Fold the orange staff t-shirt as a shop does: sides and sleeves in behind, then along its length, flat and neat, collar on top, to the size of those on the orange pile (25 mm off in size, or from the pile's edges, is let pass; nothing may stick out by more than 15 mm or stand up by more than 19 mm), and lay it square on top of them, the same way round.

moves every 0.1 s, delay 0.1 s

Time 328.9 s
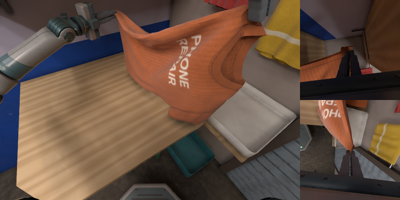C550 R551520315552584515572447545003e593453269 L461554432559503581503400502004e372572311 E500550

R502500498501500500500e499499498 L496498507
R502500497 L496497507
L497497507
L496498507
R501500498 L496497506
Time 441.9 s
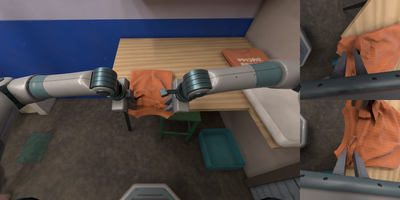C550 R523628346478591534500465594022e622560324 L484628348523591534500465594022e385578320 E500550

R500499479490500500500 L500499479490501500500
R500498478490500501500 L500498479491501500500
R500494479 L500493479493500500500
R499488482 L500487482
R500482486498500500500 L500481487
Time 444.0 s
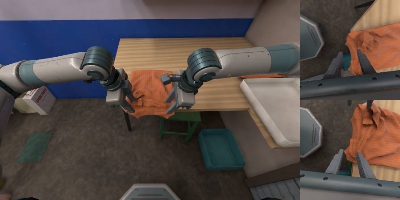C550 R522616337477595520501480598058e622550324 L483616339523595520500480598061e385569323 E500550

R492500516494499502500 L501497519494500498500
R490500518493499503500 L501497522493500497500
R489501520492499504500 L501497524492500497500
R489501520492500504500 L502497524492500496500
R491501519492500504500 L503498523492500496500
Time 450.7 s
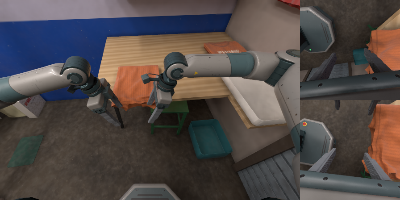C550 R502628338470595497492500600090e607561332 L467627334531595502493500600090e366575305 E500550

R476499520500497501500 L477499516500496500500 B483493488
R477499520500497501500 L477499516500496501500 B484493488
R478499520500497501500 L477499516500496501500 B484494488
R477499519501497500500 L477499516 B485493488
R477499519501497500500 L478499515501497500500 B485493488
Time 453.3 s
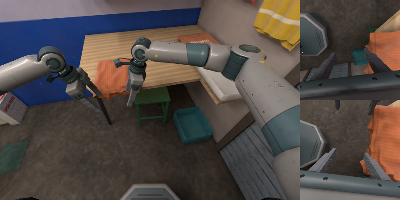C550 R475627360470595494480500598090e577562340 L441627351530595506481499598090e356571293 E500550

R502499500508500498503 L499499498507500500503
R503499500510500497500 L499500499509500499500
R503499500512501496504 L498501499511500499504
R504500501514501496500 L497501499513500499500
R504500501516501495504 L496501499515501499504
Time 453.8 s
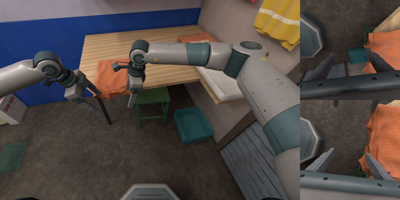C550 R476628360473596505480489597100e577559341 L440627351531594516480489597100e353571289 E500550

R504500502517502495500 L497501500516501499500
R504500502517502495504 L497502500517501499504
R504501502517503495500 L496502501517501500500
R505502503517503495503 L496502501517501500504
R505503503517503494500 L496504501516501500500
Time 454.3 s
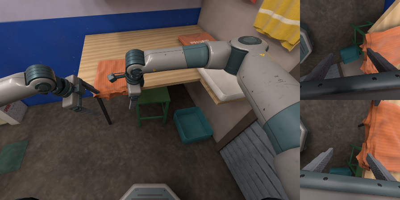C550 R477628361480594527482469593111e575555341 L438628352532588535481469593112e348572280 E500550

R504505504517503494504 L497505501516502499504
R504507504517504495500 L496506502516502499500
R504507505518504495504 L496507502516502499504
R504508505518505496500 L496507502517502500500
R504507505517505496504 L496507502517502500503
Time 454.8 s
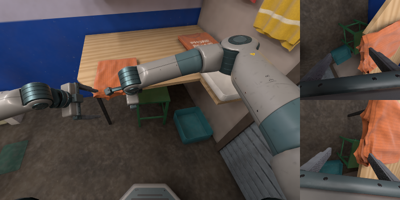C550 R478631363488587548483450585119e570555342 L437631353533578552483450585120e345573270 E500550

R503507505517505496500 L495507503517503500500
R503507506517505496500 L496507504516503500500
R503507507517506496500 L496507505516503500500
R503506508517506497500 L495506506516503500500
R503505508517506497500e473509498 L495505506517503500500
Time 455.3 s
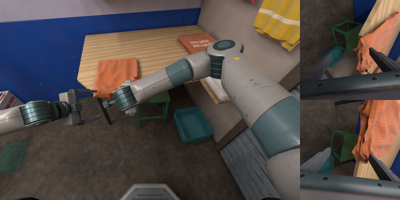C550 R480634366497574567485433573123e561559342 L434634355535565567486433573123e343575262 E500550

R503505509517507497500e467504497 L495504507517503500500
R503504509518507497500e463496497 L495505507517503501500
R502503510517507498500e460491496 L495505507516503501500
R503503510516507498500e460490495 L495504507515503501500
R503502510514507498500 L496503507514503501500
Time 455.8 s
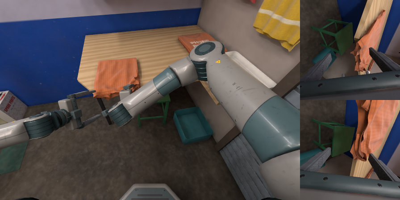C550 R480636370506557582489419557123e549560341 L432636358538550578489419557123e342578256 E500550

R503502508513506499500 L497502506512503501500
R503501507511505499500 L497502505510502501500
R502501505508504499500 L498501503508502500500
R501500504506503500500 L498501502506501500500
R501500501504502500500
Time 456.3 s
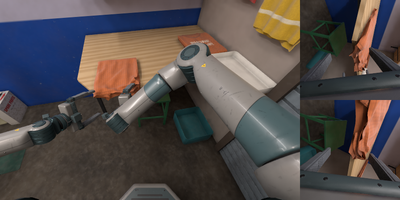C550 R481637373513544589491411545123e539561339 L431637361540538583491411545123e343583252 E500550

R501500500
hold
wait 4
R502499499
hold
hold
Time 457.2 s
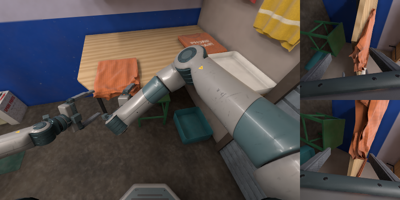C550 R481638374514542590492410543123e538562338 L430638361540536584491410543123e343585251 E500550

hold
hold
R501498503500501500500 L501498501501501501500
R502497506 L502498503501502501500
R502496512 L503498507
R503496516500501500500 L504498509
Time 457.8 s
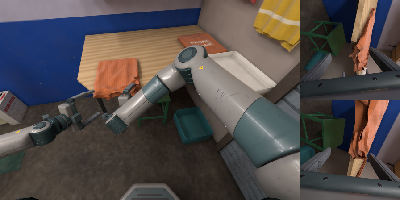C550 R481637375514542590492410543123e538562339 L431638361541536584492410543123e343585252 E500550

R503496520 L505498511
R504495523 L506497513
R503496523 L506497514
R503496524 L506498514
R501497522 L506498514
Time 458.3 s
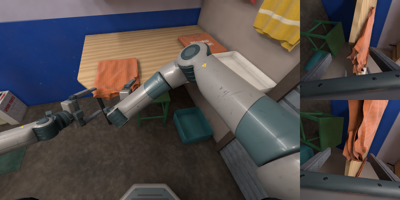C550 R482636382515542590492410543123e540560339 L432637366542536583492410543123e345586255 E500550

R501497522 L507497514
R500499522 L507497514
R500500522 L507497514
R499501520 L507497514
R499503517 L507497514
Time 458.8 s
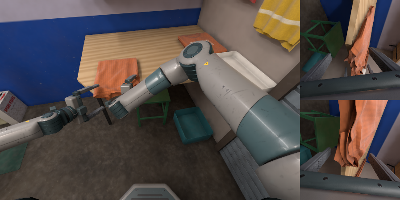C550 R482636391515542590492410543123e541559339 L434637371542536583493410543123e346588260 E500550

R499504512 L506497512
R500507507 L505497512
R500511504 L505497510
R501515501 L506497509500500500495
R501516500 L505498507
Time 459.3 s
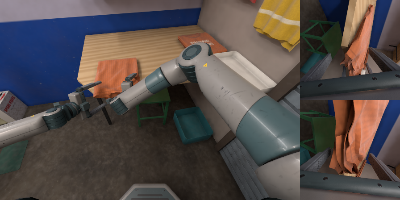C550 R482638396515542590492410543123e541561339 L436636377542536583492410543123e348590264 E500550

R501515499 L504498505500500500495
L503498503
R501505497500500500494 L503498501500500500495
R501500494
R502498492500500500487 L502497499500500500493
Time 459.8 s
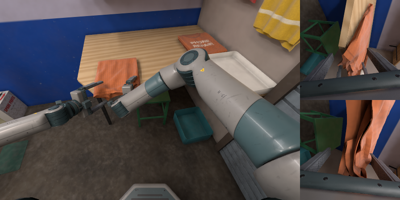C550 R482644396515542590492410543123e540565338 L437636379542536583492410543109e349590266 E500550

R502496489 L502497498
R503495488500500500493 L502497497500500500493
R503495488 L502497497
R503494489500500500492 L502497497500500500493
R503494489 L502497497
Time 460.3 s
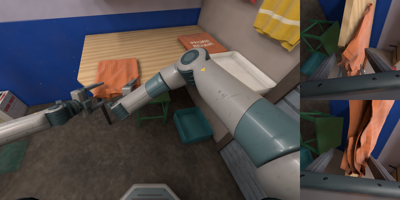C550 R482643393515542590492410543103e541564339 L438635378542536583492410543095e349590266 E500550

R503494490500500500491 L502497497500500501492
R502494491 L502497496
R502493493500500500489 L502496496500500500491
R502492494 L502496496
R502492494501500500490 L502497496501500500492
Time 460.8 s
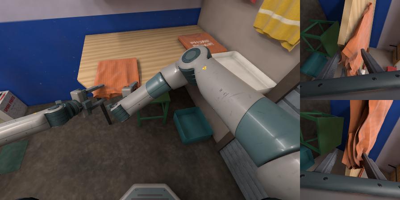C550 R483641389515542590492410543075e541563339 L438635377541537583493410543071e349590266 E500550

R502492494 L502497495e499497501
R501492494500500500491 L502497495500500500493e499497501
R501492495500500500500 L501497496500500500500e499497501
R501492495500500500490 L501497496500500500493
R501492495 L501497496
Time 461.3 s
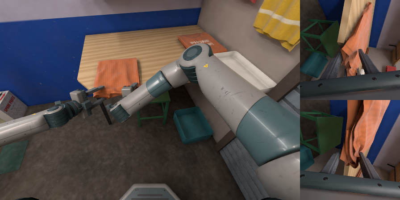C550 R483638387515542590492410543056e542561339 L439634376542536583492410543056e349589266 E500550

R502492495500500500490 L502497496500500500492
R502492495 L502497497
R502493496500500500492 L502497497500500500495
R501493496 L501497497
R501493497500501500496 L501497497500500500497
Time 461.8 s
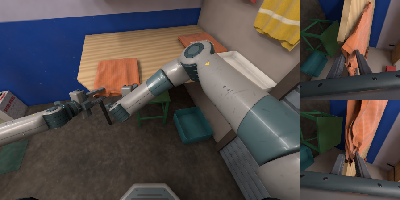C550 R483635386515542590492410543029e542559340 L439633375542536583492410543036e348588266 E500550

R501494497 L501497498
R501495497500500500497 L501497498500500500497
R501496497
R501496498 L501498498
hold
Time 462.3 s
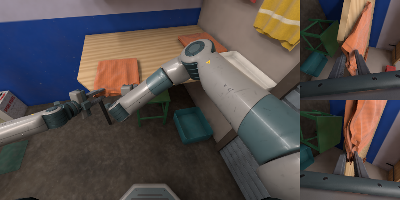C550 R484634385515542590492410543022e543558340 L439632375542536583492410543030e348588265 E500550

hold
hold
L501498499500500500503
hold
R501499498500500500497 L501499499500500500494
R502500497501501501500 L501501498500500500492
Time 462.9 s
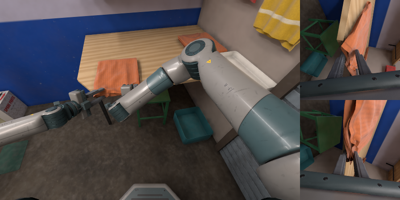C550 R484633385515542590492410543022e543558340 L439632374542536583492410543033e348588265 E500550

R502501497501501501495 L501503497500500500496
R502502497 L501503497
R501501498500500500497 L501503497500500500490
R501501498 L501502497
R501501498500500500497 L501502497500500501490
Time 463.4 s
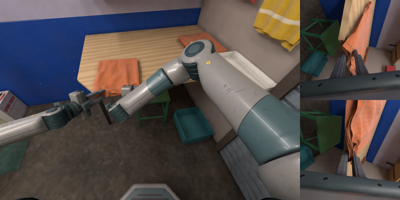C550 R484634384515541590493410543012e542559340 L439633374542536583492410543022e348588265 E500550

R501501498 L501502498500500501497
R501501498 L501502498500500500494
R501501498 L501502498
R501501498500500500497 L501501498500500500497
R501501498500500500506 L501501498
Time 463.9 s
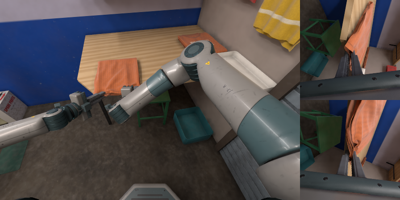C550 R484634384515541590493410542010e542559340 L439634373542536583492410543008e348589264 E500550

R501503498499500500509 L501502498500500500503
hold
hold
hold
hold
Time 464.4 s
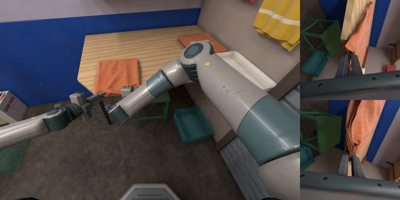C550 R484635384515540590493409542009e542560340 L439635373542536584492410542008e348590264 E500550

R501501498499500500490 L501500499499500500495
hold
L501503498
hold
hold
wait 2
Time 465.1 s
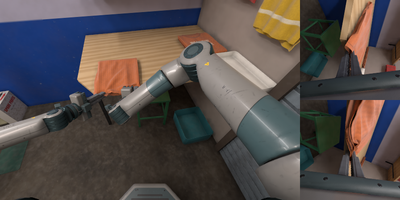C550 R484634384515539591493409541007e542560340 L439634374542535584492409542005e348590264 E500550

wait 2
R501506497496499498500 L501504497498500500500
R502507496495499498500 L501506495497500500500
R502507494 L502506493
R502507492 L502505491
R502507492 L502505490
R502507491 L502505489
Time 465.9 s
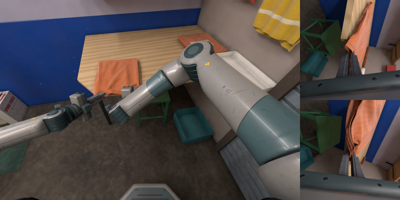C550 R484634384515540590492409542007e542560340 L439635373542536584492410542006e348590264 E500550

R502507491 L502505489
R503506491 L502504489
R503506491 L502504490
R503506491 L502501492
R503506491e499497500 L502500492
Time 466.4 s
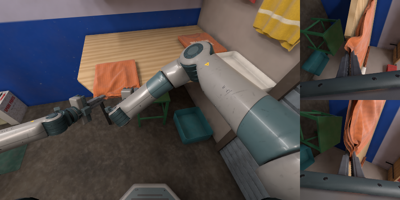C550 R484634382515540590492409542007e542560340 L440636369542537583492410544005e347590262 E500550

R503506492496500499500e499498500 L502499492
R503505493 L502499493
R502502496 L502499494
hold
hold
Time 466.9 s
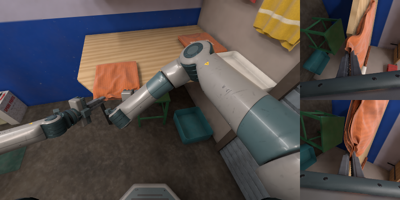C550 R485636379515543589492411544007e542559340 L440636366542537583492411544005e347589261 E500550

hold
hold
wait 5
R501498500500500500514 L501498500501500500514
R501497501501500500520 L501496501501500500521
R501494502 L501494502
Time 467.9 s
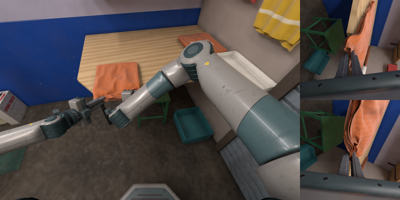C550 R485636378515543589492411545010e542559340 L441636366542537583492411544019e347589261 E500550

R500492503501500500514 L501492502501500500515
R500491503 L500491503
R500491503501500500516 L500490503500500500516
R500493503 L500492504
R500495503500500500516 L500495504500500500516
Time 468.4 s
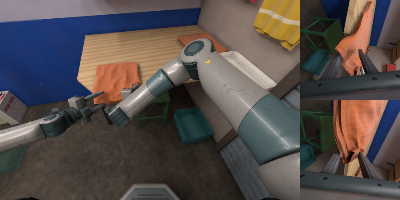C550 R485634380515542589491411544057e542558340 L441633367542536583492410543057e347588261 E500550

R499498503 L500499504
R499502503500500500515 L500502504501500500515
R499505503 L500505503
R498507503500500501512 L500507503500500500511
R498507503 L499508503
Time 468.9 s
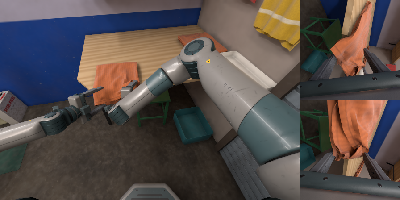C550 R484633381515542589491410544088e542557340 L440633369542536583492410543088e347589262 E500550

R498507503500500500510 L499508503500500500511
R497507502 L499507503
R496506502500500500509 L500507504500500500509
R495506502 L499506504
R495506501500500500506 L500507505500500500506
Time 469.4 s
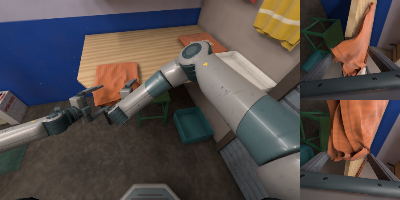C550 R483636382515542589492410544119e540560339 L440636370542536583492410543119e348590262 E500550

R494507501 L500506504
R494507500 L500506504
R495506500 L499505503
R496504500 L499504502
L500502501
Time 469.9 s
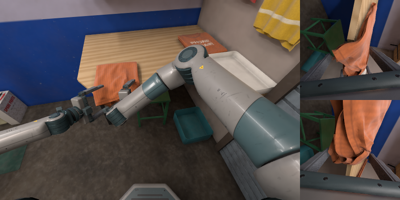C550 R480639383516542589491411544125e538562338 L439639372542536583492410543125e349592263 E500550

hold
hold
hold
hold
hold
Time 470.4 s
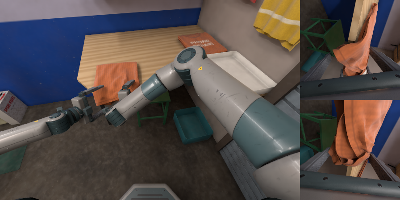C550 R480640383515542589491411544125e537563338 L439640372542536583492410543125e349593263 E500550

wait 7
R501499500501500501500 L499499499501500501500
R500498500502500502500 L496498499
R499499500503500502500 L493498498502500501500
R499499500503500501500 L490499497502500501500
R498500500503500501500 L489500497503500501500
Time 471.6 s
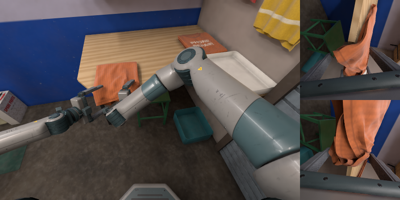C550 R479640383515541590493410542125e537563338 L438640372542536584493410542125e349592262 E500550

R498500501503500500500 L489500498
L490500500503500501500
R499500502503500500500 L492499501
R499500502 L496500502503500500500
R499500503503500501500 L498500504
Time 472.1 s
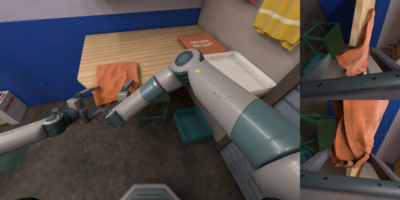C550 R479640384515538591493408539125e536565338 L434640372541533585493408539125e348592259 E500550

R500500504 L501501507503500501500
R500500506502500501500 L502502510
R500501507502500501500 L504502512502500501500
R500501507502500501500 L504502513502500500500
R500501507502500500500 L505502514502500500500
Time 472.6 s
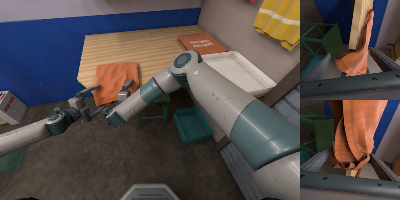C550 R478641386515535592494407536125e535566337 L434641376541531586494407537125e349595259 E500550

R500500507502500500500 L505501514502500500500
R500500507502500500500 L505501514502500501500
R500500506 L505501513502500501500
R500500504 L505501510
R501499503501500501500 L504500507
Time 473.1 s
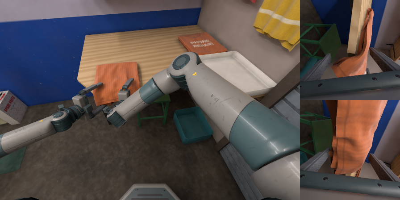C550 R478641389515533593494406534125e535567337 L435642381541529586495406534125e352599262 E500550

R501498500 L504498503
R501496498 L503496501500500500494
R502494496 L503494499
R502492495501500500492 L502493498500500500491
R502491493 L502492496e498494502
